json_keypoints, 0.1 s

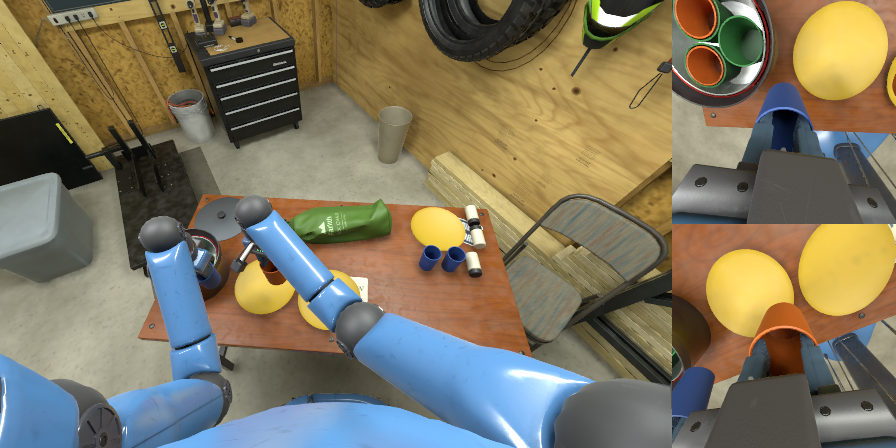R 478 170 231, 0 0 -100, -32 -95 0, 37. L 451 353 235, 14 6 -99, -25 -96 -9, 26. Base. Head 0 54. Camera 102 -3 927, 59 0 -81, 0 -100 0
{"right": {"points": [477.2, 170.4, 350.6, 486.8, 197.5, 230.6, 468.6, 143.4, 230.5]}, "left": {"points": [434.0, 346.1, 353.3, 445.1, 330.6, 232.6, 456.5, 375.1, 236.8]}, "base": [0.0, 0.0, 0.000], "head": [0.000, 0.942]}

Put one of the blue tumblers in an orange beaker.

{"right": {"points": [478.1, 172.9, 350.0, 488.0, 201.0, 229.9, 468.9, 144.1, 230.0]}, "left": {"points": [434.9, 348.7, 352.2, 445.6, 331.4, 231.4, 457.7, 378.6, 235.6]}, "base": [24.1, 48.8, 0.025]}
